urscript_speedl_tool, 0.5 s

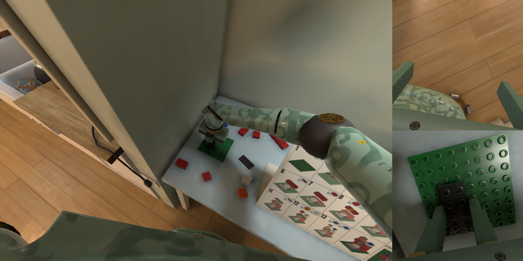R 74 583 363, 5 100 8, 86 -1 -51, 31. L -331 848 -146, -33 93 -15, -40 0 92, 110. Base. Camera 1361, 0 81 59, 100 0 0

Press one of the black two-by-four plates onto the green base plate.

speedl(in_tool([-0.014, -0.003, 0.022, -0.01, 0.00, -0.02]), a=5) # right
rq_move(207) # right
speedl(in_tool([0.000, 0.000, 0.000, 0.00, 0.00, 0.00]), a=5) # left
rq_move(0) # left
set_base([0.000, 0.000, 0.000])
